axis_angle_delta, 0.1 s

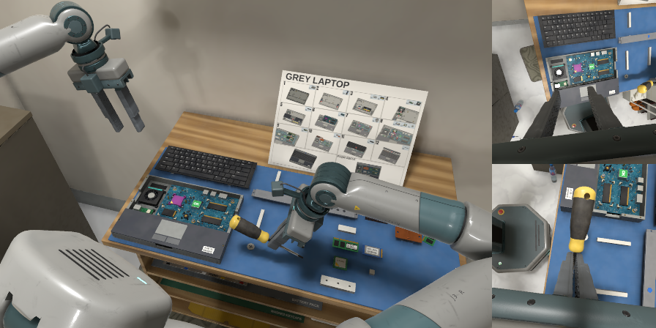R 441 -205 916, 7 37 -93, 98 -19 -1, 5. L 613 166 1116, -4 -23 -97, -18 -96 23, 52. Base. Camera -56 -180 1696, 69 6 -72, 8 -100 0

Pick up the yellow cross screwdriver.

right position: 1.1 1.0 1.1; rotation: 0.98 -0.20 0.00 13.6; gripper: 0.0
left position: -3.5 -7.1 -1.5; rotation: -0.98 0.19 0.00 6.3
base: 0.0 0.0 0.0
